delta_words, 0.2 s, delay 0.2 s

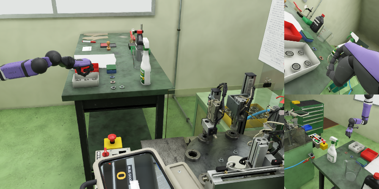R -290 507 1234, 33 91 27, 69 -42 58, 0, tips 18 39 104, 21 52 103, 7 33 73, -8 29 66, -17 31 59. Base. Camera 668, 0 46 89, 100 -1 0

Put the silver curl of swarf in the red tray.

R left 23 down 2 away 77 tipnear 1 ccw 6 tipleft 1t501506496i500498498m500500500r499500498l501500501 B500500500
